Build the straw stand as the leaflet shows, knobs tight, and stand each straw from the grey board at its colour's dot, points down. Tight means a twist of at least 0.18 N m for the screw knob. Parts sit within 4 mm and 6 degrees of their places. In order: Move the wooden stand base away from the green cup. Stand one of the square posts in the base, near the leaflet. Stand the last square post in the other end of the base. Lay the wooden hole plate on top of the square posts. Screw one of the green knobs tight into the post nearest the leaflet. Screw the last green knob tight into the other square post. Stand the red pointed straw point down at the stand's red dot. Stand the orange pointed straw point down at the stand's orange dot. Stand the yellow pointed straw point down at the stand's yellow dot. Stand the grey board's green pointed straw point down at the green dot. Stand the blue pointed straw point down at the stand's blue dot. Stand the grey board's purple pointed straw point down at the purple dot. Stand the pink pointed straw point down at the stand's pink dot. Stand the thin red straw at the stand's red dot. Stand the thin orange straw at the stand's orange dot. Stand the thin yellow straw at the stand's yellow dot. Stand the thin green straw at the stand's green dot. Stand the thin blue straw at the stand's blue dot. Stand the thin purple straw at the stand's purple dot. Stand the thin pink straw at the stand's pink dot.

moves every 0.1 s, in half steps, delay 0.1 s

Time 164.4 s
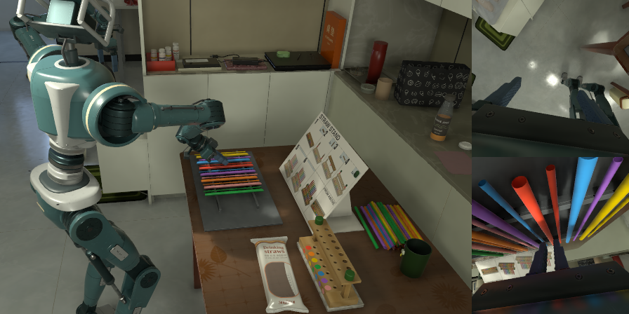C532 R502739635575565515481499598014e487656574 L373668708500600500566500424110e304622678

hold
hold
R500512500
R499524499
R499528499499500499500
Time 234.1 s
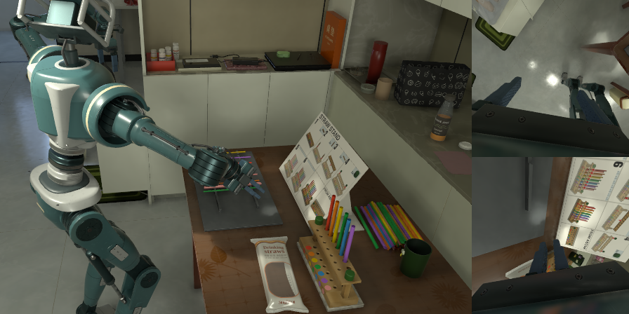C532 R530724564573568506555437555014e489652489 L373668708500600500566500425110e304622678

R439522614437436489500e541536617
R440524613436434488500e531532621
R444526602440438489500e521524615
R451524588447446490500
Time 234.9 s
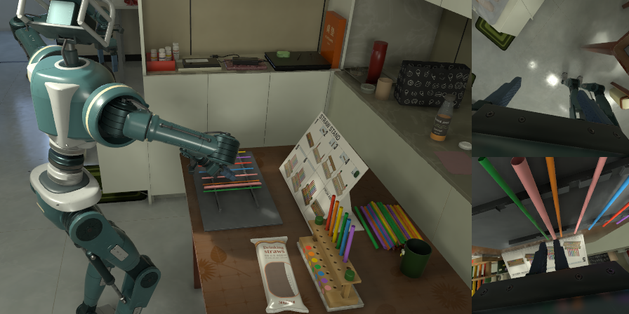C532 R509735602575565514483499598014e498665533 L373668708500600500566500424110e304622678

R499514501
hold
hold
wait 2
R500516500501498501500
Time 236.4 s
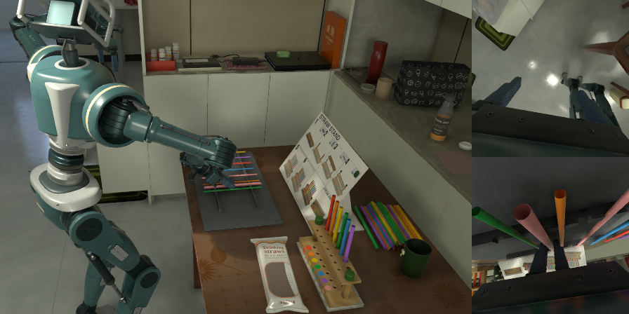C532 R509745602574565515481499598013e496670536 L373668708500600500566500424110e304623678

hold
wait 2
R500480500
R503460497504502501500
R509442484516514503500
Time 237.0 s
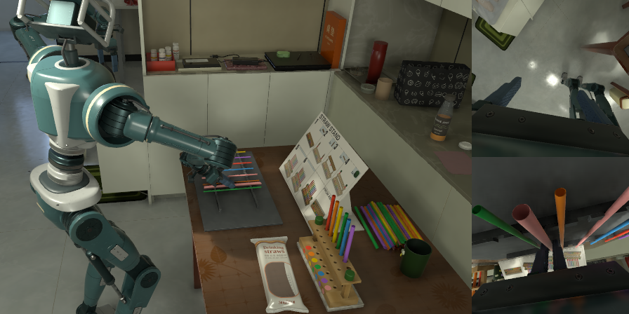C532 R509743602574565515481499598010e497669535 L373668708500600500566500424110e304623678

R518432468527528505500e511466451
R529420446544546507500
R538412430557560511500
R543412418564566512500
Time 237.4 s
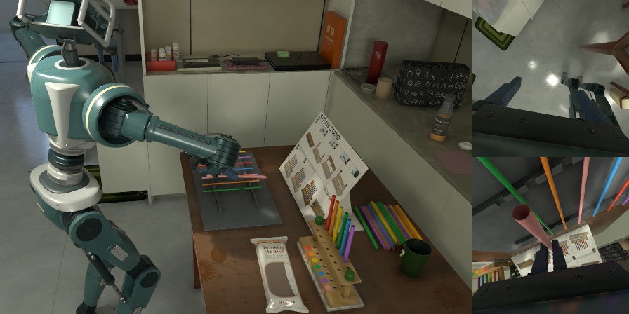C532 R513728595574566513502478597010e499662524 L373668708500600500566500424110e304623678

R545416414563566511500
R550426405560564511500
R554440401557560511500
R558454393553556510500
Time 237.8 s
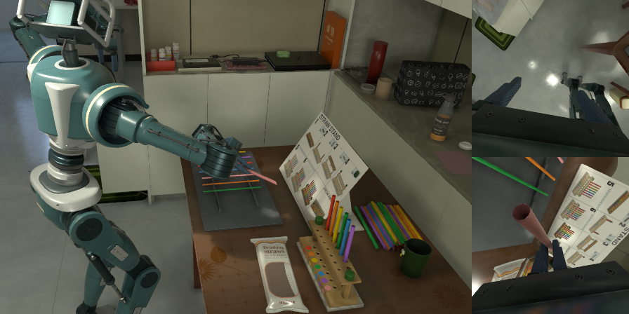C532 R524708573573568508553437558010e491651493 L373668708500600500566500425110e304623678

R557466390549552508500
R560474387547548507500
R560480387546546509500
R559482386543546509500
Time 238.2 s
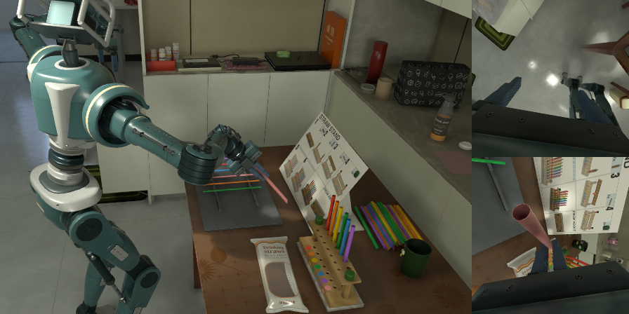C532 R538701549570571506571430507010e477641474 L373668708500600500566500425110e304623678

R560482387543546509500e440474450
R559484389544544507500
R560484387544544507500
R559482386543546509500
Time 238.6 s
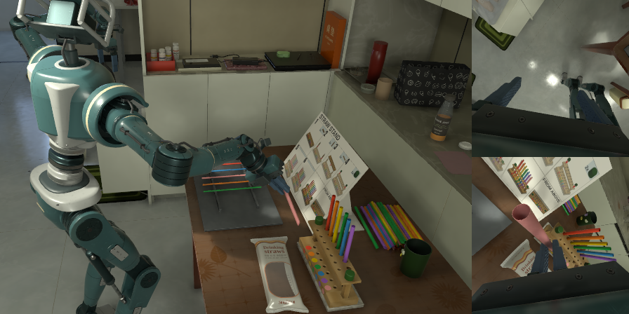C532 R549698528567573507571439465010e467637467 L373668708500600500566500425110e304622678

R559482389543546509500
R559482389544546507500
R560482387544546507500e497510497
R559482389543546509500
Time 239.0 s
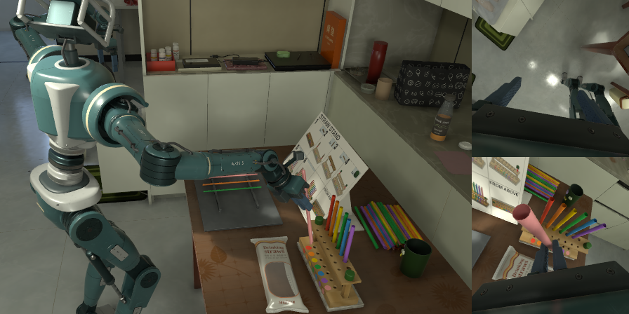C532 R565694500565576509551466421010e462636464 L373668708500600500566500424110e304622678

R559484395542544507500
R563490414536536505500
R567500437527528505500
R567508466516518503500
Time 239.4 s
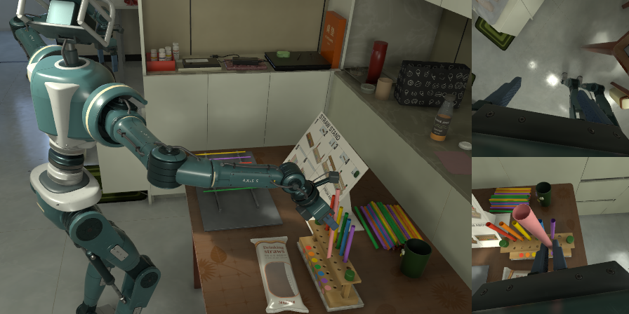C532 R579691479563576513526494404010e471639469 L373668708500600500566500424110e304622678

R559514491507508501500
R543514503
R524510506
R512504505
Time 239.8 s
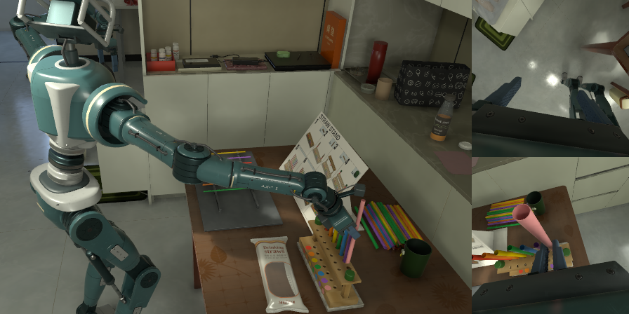C532 R589693476563576513520500402010e480642477 L373668708500600500566500424110e304622678

R504502501
hold
R500502500500502500500
hold
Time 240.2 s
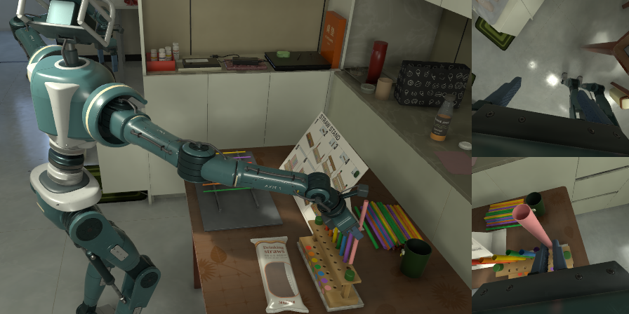C532 R591693477563576513520500402010e482642479 L373668708500600500566500424110e304622678

R500500500
hold
hold
R500502500
R496504499
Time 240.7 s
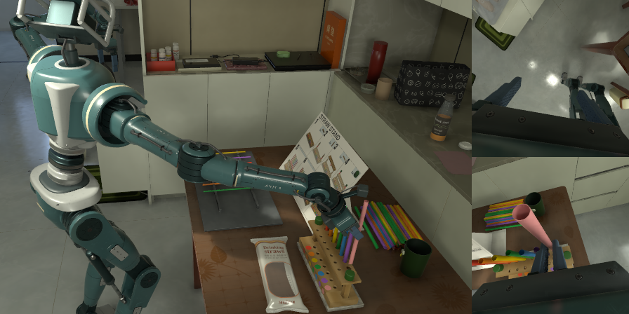C532 R591693477563576512519500402010e482642479 L373668708500600500566500424110e304622678

R496508499
R499508499
R501510501
R503512500
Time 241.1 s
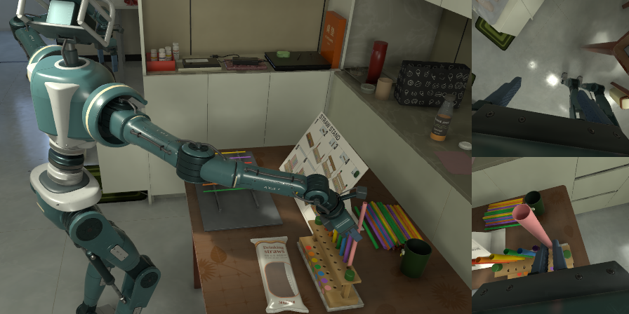C532 R591695477564576512519500402010e481642479 L373668708500600500566500424110e304622678

R503512500
R503510500
R501510501
R500510500
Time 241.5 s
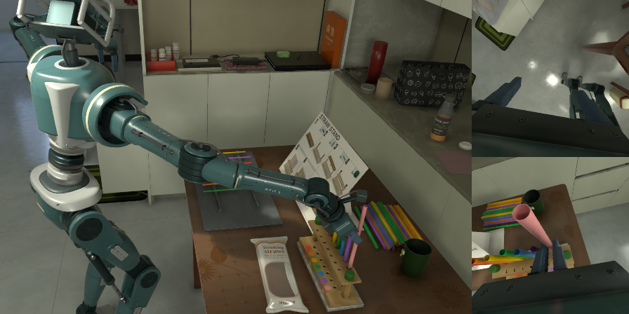C532 R591698477563576513519500402010e482643480 L373668708500600500566500424110e304622678

R500508500
hold
hold
hold
R500518500
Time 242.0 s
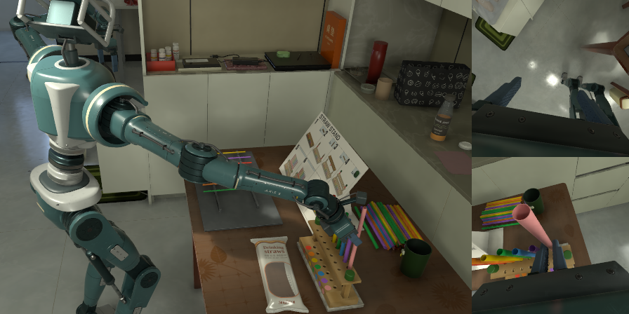C532 R591699477563576512519500402010e483643480 L373668708500600500566500424110e304622678

R500538500
R500552500
R499558501
R497556500
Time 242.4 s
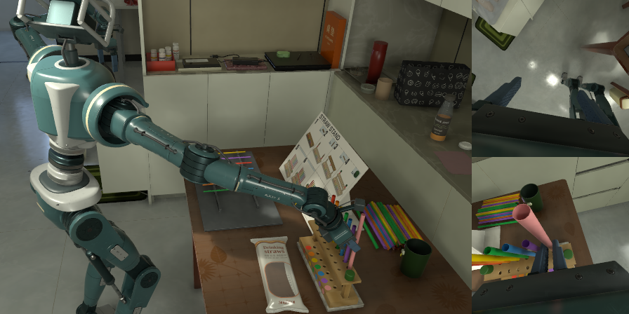C532 R591706477563576513519500402010e484645482 L373668708500600500566500424110e304622678

R497550500
R500538500
R500526500
R500512500
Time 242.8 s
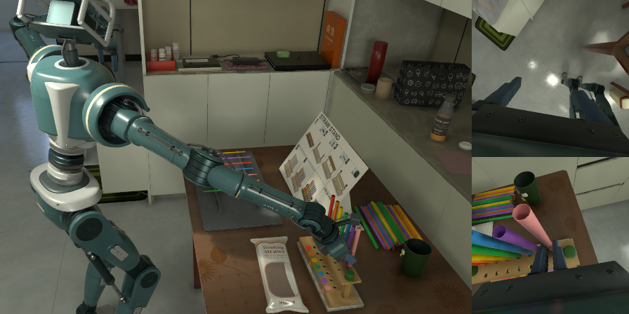C532 R591717477563576513519500402010e486650485 L373668708500600500566500424110e304622678

hold
R500500500
hold
R500500500500498500504
hold
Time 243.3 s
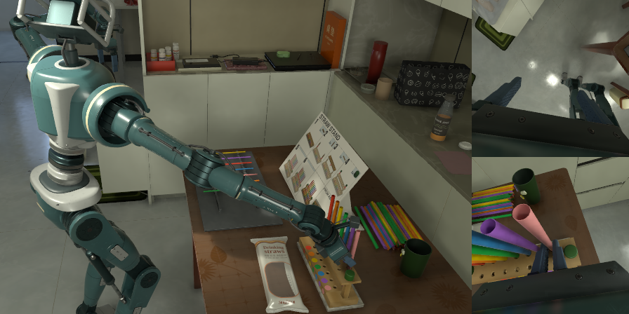C532 R591719477563576512519500402010e487651486 L373668708500600500566500425110e304622678

hold
hold
hold
hold
R480496496
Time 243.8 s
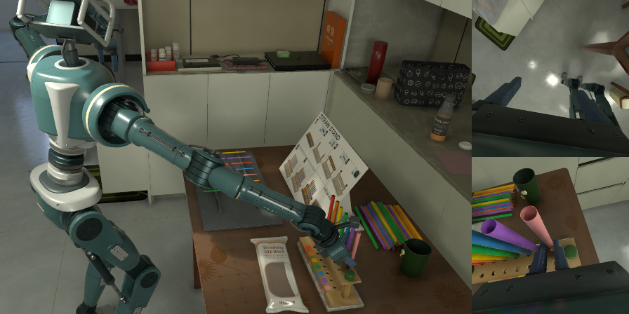C532 R591719477563576513520500402014e487651486 L373668708500600500566500424110e304622678

R456494495497500500500
R438492506493494499500
R429494528489486498500
R438498549481480497500
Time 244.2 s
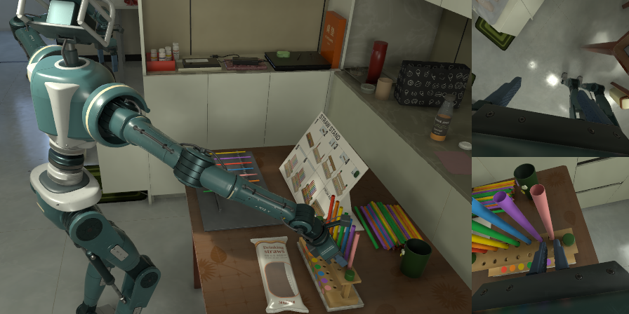C532 R580717477563576512523496403014e476641473 L373668708500600500566500424110e304622678

R453502571474474496500
R464504583471470496500
R462506584471470496500
R461506586470470495500
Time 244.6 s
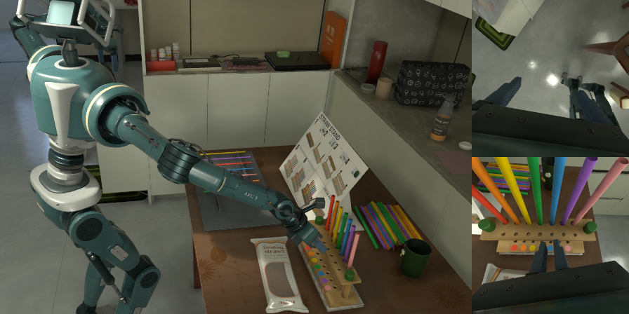C532 R571718490564576510538480410014e472637470 L373668708500600500566500425110e304622678

R461506589471468493500
R458506599466464494500
R451508612461458492500
R447508619460456491500
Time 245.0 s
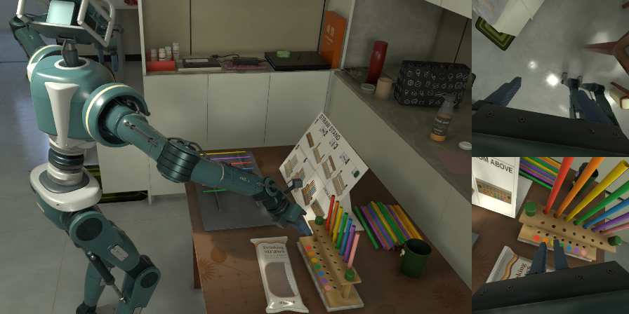C532 R561719510565576508557458429014e472637470 L373668708500600500566500424110e304622678

R446508621457456491500
R447508619457458491500
R446510621458458493500
R446510621458458493500
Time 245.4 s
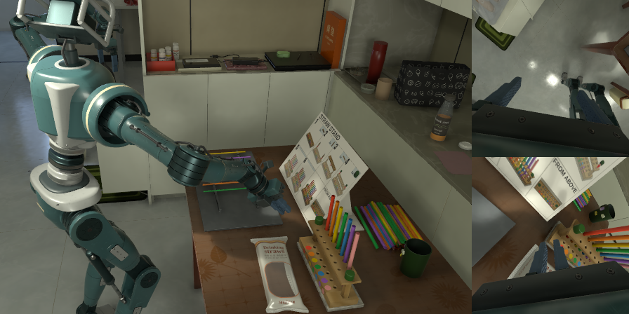C532 R549721537568573507571437468014e479643476 L373668708500600500566500425110e304622678

R446508621458458493500
R448508622458456493500
R446510621457456491500e545552588
R446510621457458491500e541550601
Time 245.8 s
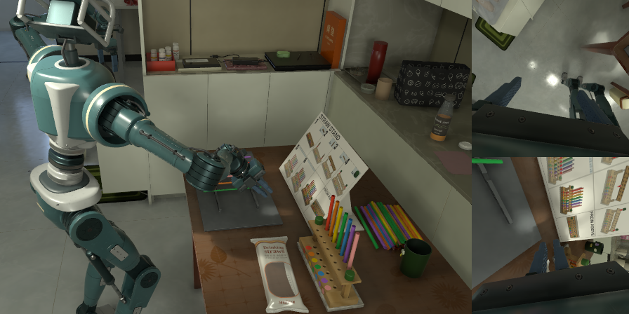C532 R537722563571571507569429513014e488656489 L373668708500600500566500425110e304622678

R446508624458458493500e535546608
R446512621457456494500
R447512619454454491500
R445516619453452490500
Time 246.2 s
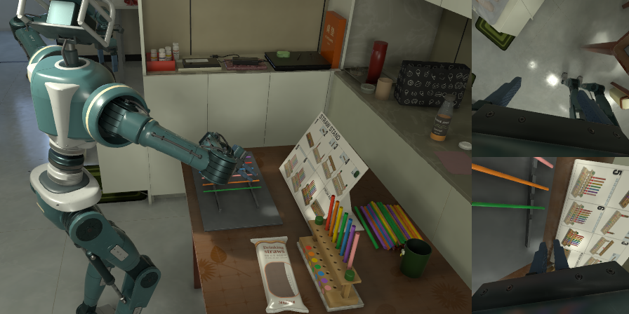C532 R525724590573568508553437557014e496666513 L373668708500600500566500424110e304622678

R445518622451450492500
R446520621450448493500e491506631
R446522618449448492500e482498626
R450520611453450490500e473498615
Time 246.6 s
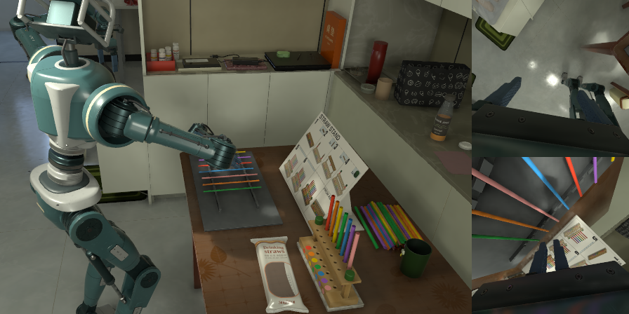C532 R511729619574566511515467593014e494670549 L373668708500600501566500425110e304622678

R455520596458456493500e467498597
R465522573469466496500e470500573
R473528554477474496500
R486528531489484498500
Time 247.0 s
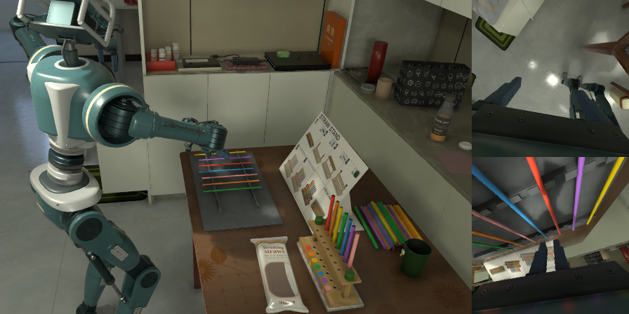C532 R503733637575565514487493599014e489670564 L373668708500600500566500425110e304622678

R495524512494494500500
R500514500
hold
hold
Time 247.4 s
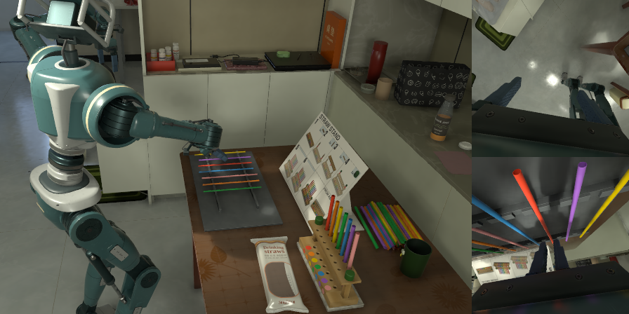C532 R501738641574565515481500598014e485672568 L373668708500600500566500424110e304623678

hold
hold
R499516499
R496532499
R496534499
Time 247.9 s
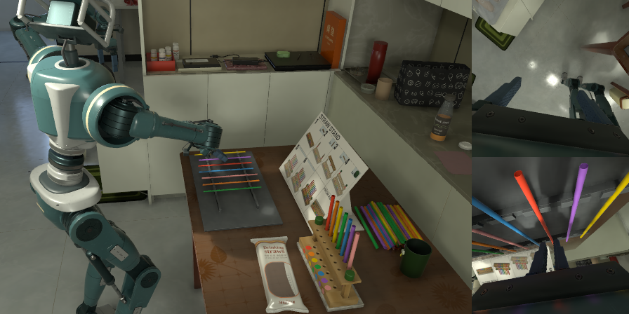C532 R501739641574565515481499598014e485673568 L373668708500600500566500424110e304623678

R500528500
R501518499
R500506500
hold
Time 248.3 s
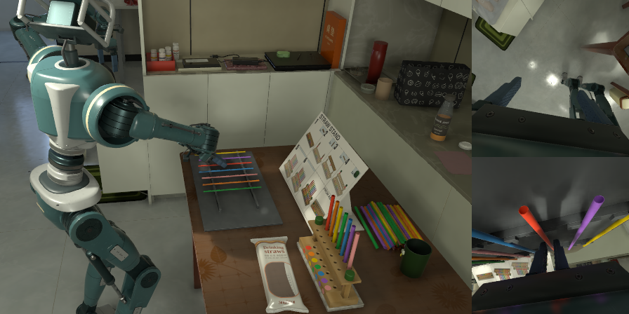C532 R501745641574565515481499598014e483676568 L373668708500600500566500424110e304623678

hold
R500500500501500499486
hold
hold
hold
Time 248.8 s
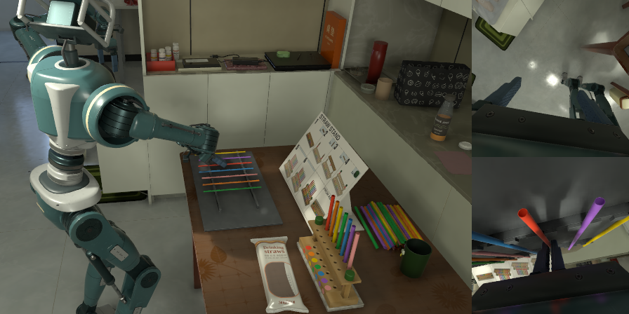C532 R501745641575565516481499598005e483676568 L373668708500600500566500424110e304623678

hold
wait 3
R500478500501502501500
R501456496504504501500
R510438480516518503500
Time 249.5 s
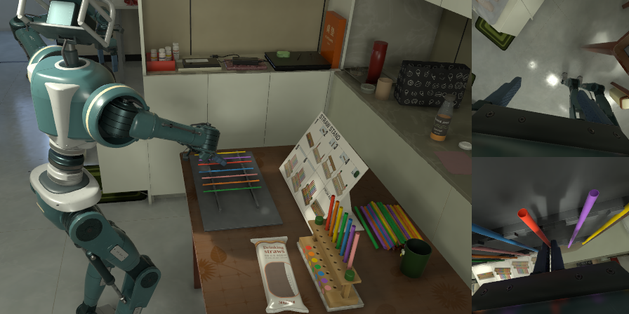C532 R500742641574565516481498598005e484676568 L373668708500600500566500424110e304623678

R519428461532534507500
R531414442549550508500
R538404424562564512500e539480420
R543406412566570513500
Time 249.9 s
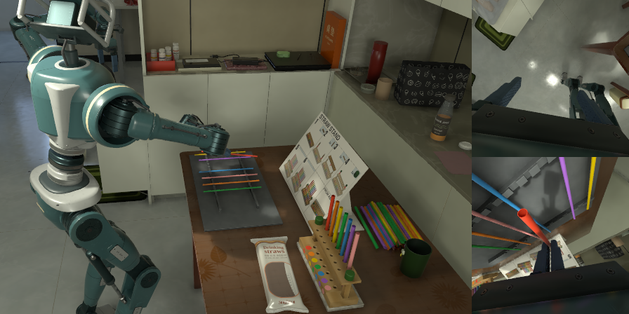C532 R505725631574566512511469594005e491671558 L373668708500600500566500424110e304623678

R546412407567572512500
R549426397564568512500
R554442388560564511500
R557458382556560509500
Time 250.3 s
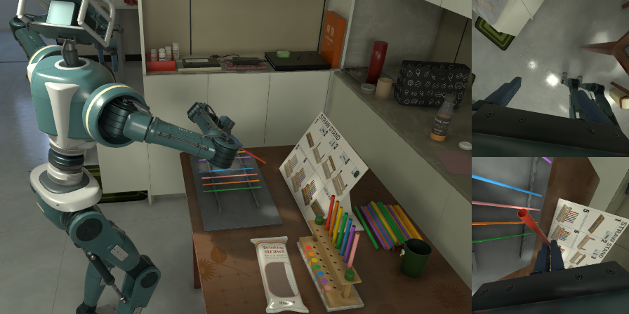C532 R516707609572569508556435551005e497668535 L373668708500600500566500424110e304623678

R557470379551556508500e490474373
R557476379549552508500
R558480380547550510500
R560482379547548510500
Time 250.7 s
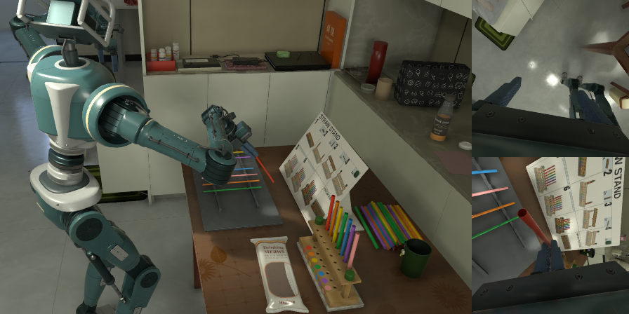C532 R529700583569572506572431496005e495663507 L373668708500600500566500424110e304623678

R558480378549550508500
R557478379549550508500
R558478380549550508500
R558480380547548510500
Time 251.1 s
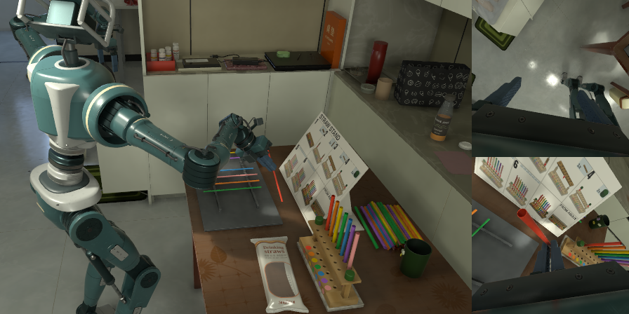C532 R543695553566575507563451440005e481645478 L373668708500600500566500425110e304623678

R558480378546548509500
R558478378547550507500e445444456
R558482383549548508500e454458470
R564486399542544507500e474476485
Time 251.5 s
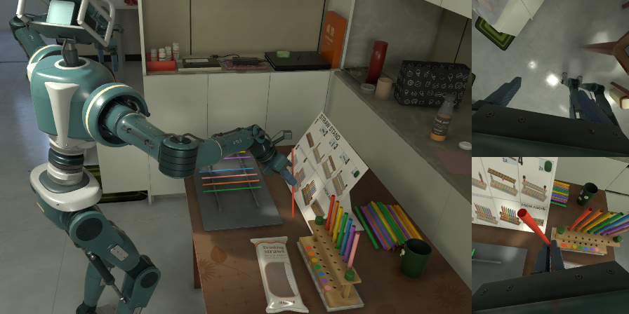C532 R555692530564576510541478411005e472634470 L373668708500600500566500425110e304622678

R566494422532534507500e499502499
R567502458521522503500
R561512485510510501500
R545514500
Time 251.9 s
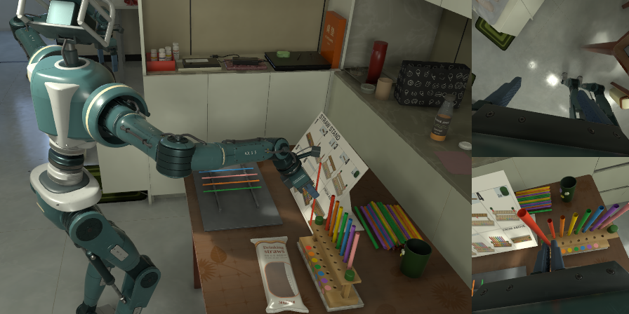C532 R569691516563577513520500402005e471633469 L373668708500600500566500424110e304622678

R527508505500500500500
R513504503
hold
R501500501
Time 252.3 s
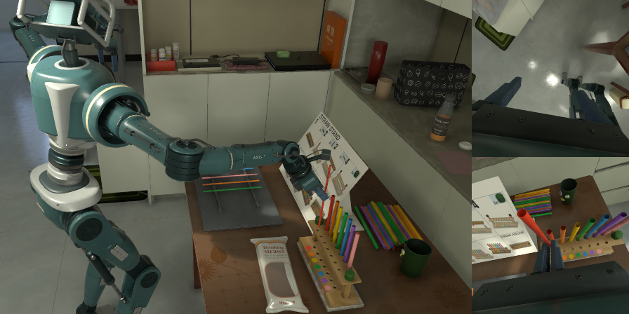C532 R575693516563577513519501402005e475638473 L373668708500600500566500424110e304623678

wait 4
R499502499
R497506500
R497510500
R497510500
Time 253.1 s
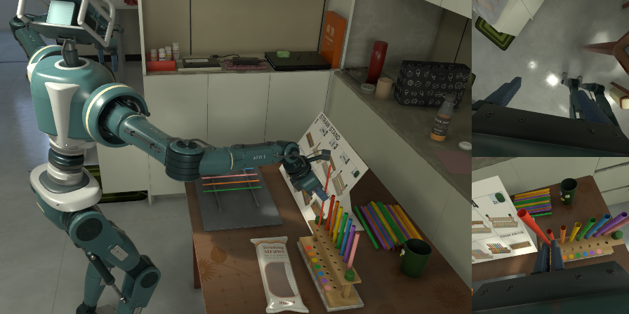C532 R575693516563577513520501402005e475638473 L373668708500600500566500424110e304622678

R497510500
R500510500
R503510500
R503510500
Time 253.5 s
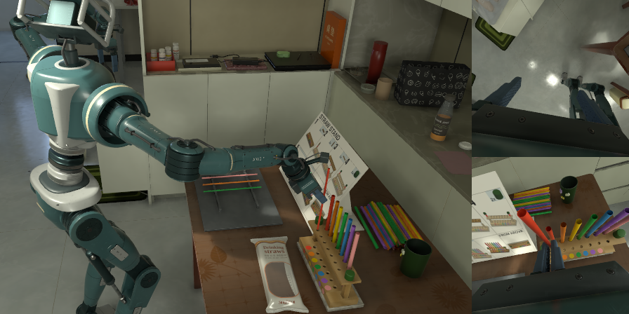C532 R575696516563577513520501402005e476638473 L373668708500600500566500424110e304622678

R506510500
R506508500
R504506501
hold
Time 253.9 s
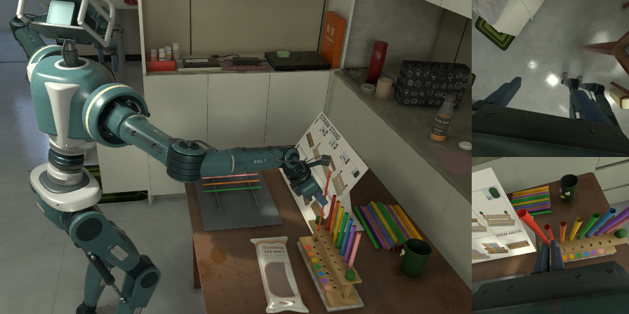C532 R575697516562577513520501402005e476639473 L373668708500600500566500424110e304622678

hold
hold
hold
R500522500
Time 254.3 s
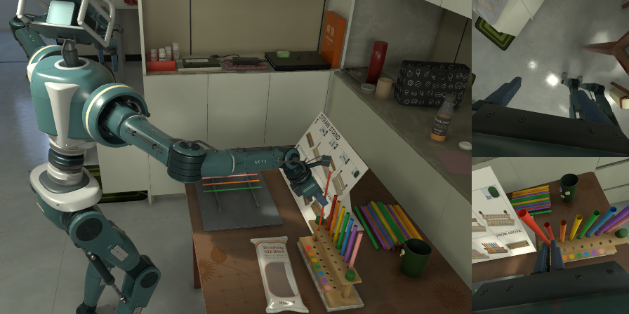C532 R575698516562577513520501402005e476639474 L373668708500600500566500424110e304622678

R500544500
R500560500
R500562500
R500562500
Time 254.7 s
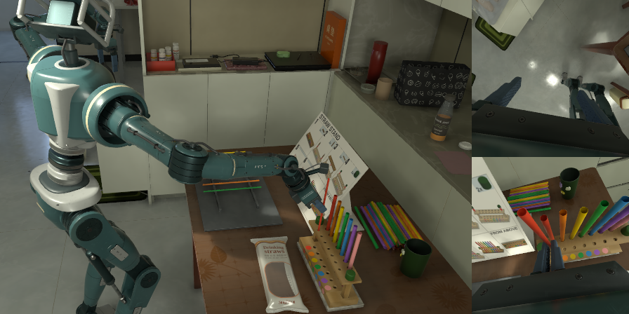C532 R575706516563577513519501402005e478641475 L373668708500600500566500424110e304622678

R499556499
R497544500
R500530500
R500514500
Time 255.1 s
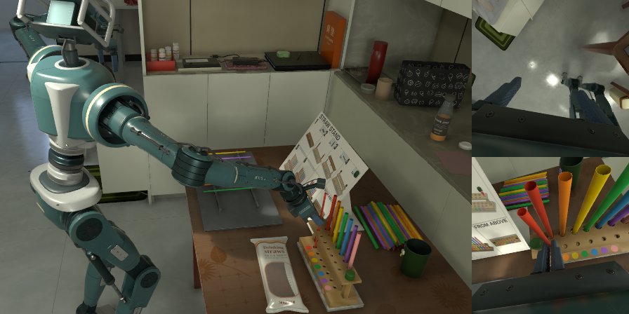C532 R575719516563577513519501402005e480645477 L373668708500600500566500424110e304623678

R500504500
hold
hold
R500502500500500500514
